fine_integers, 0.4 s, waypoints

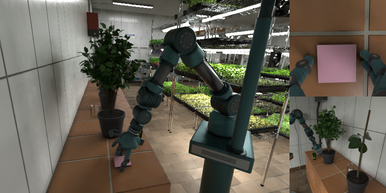R 410 446 20, 29 24 -93, 71 -70 4, 90, tips 0 -56 144, 35 93 136, 12 49 147, -12 54 146, -35 93 137. Camera -5 971 522, 47 -84 -27, -86 -50 4
41010,44631,2022,-27460,-11581,-5632,8958,0,-5610,14424,3455,9291,13622,1151,4929,14685,-1151,5408,14623,-3454,9337,13682

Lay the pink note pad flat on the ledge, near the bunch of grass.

40945,44233,3509,-27327,-11805,-5588,9640,0,-6102,14355,3455,10126,12991,1151,5170,14681,-1152,5320,14622,-3455,10200,12953
